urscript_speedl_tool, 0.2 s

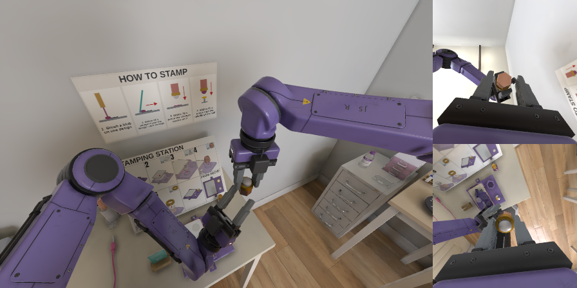R 77 331 264, -4 100 -2, 98 4 17, 38. L 68 385 256, 59 -64 50, -64 2 77, 48. Base. Camera 1464, 0 62 78, 100 0 0

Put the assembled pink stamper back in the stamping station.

speedl(in_tool([-0.001, 0.000, -0.017, 0.00, 0.00, 0.00]), a=5) # right
rq_move(175) # right
speedl(in_tool([0.001, 0.001, -0.037, 0.00, 0.00, 0.00]), a=5) # left
rq_move(124) # left
set_base([0.000, 0.000, 0.00])
